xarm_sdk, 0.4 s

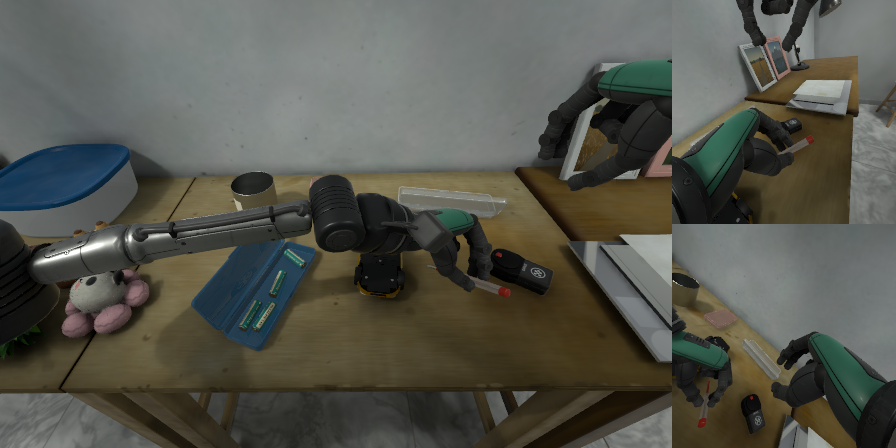R 520 -215 247, 29 9 -95, 92 25 30, 28, tips 15 26 124, 24 69 125, 6 69 125, -10 40 65, -21 39 59. L 486 -149 93, -19 -53 -83, -71 65 -26, 6, tips 14 -36 125, 23 -57 125, 6 -57 125, -10 -43 56, -22 -42 51. Base. Head 5 25. Camera 223 7 416, 74 7 -67, 8 -100 -2
right.set_servo_cartesian([520.1, -215.0, 246.8, 162.4, -0.5, 105.2])
right.set_gripper_position(249)
right.move_thumb(15.1, 26.0, 124.1)
right.move_index(23.5, 69.0, 125.4)
right.move_middle(6.3, 69.2, 125.3)
right.move_ring(-10.0, 40.0, 65.4)
right.move_little(-21.1, 39.0, 59.2)
left.set_servo_cartesian([485.6, -148.7, 92.9, -162.8, -29.9, -141.3])
left.set_gripper_position(50)
left.move_thumb(14.2, -36.2, 124.6)
left.move_index(23.4, -56.5, 125.2)
left.move_middle(6.1, -57.2, 124.8)
left.move_ring(-9.9, -42.8, 56.1)
left.move_little(-21.9, -42.2, 50.8)
base.move(0.0, 0.0, 0.0)
head.move(4.6, 24.6)

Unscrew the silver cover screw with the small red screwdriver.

right.set_servo_cartesian([509.6, -186.7, 234.2, 169.7, -0.5, 101.4])
right.set_gripper_position(235)
right.move_thumb(15.2, 25.8, 123.8)
right.move_index(24.4, 67.5, 125.3)
right.move_middle(6.3, 67.6, 126.1)
right.move_ring(-9.9, 40.0, 66.4)
right.move_little(-21.4, 39.0, 60.1)
left.set_servo_cartesian([489.5, -145.0, 98.9, -156.2, -42.0, -134.5])
left.set_gripper_position(0)
left.move_thumb(15.5, -50.2, 120.1)
left.move_index(22.0, -49.1, 122.4)
left.move_middle(5.7, -50.4, 121.8)
left.move_ring(-10.0, -42.6, 56.0)
left.move_little(-21.6, -42.3, 50.7)
base.move(0.0, 0.1, 0.0)
head.move(4.5, 24.6)
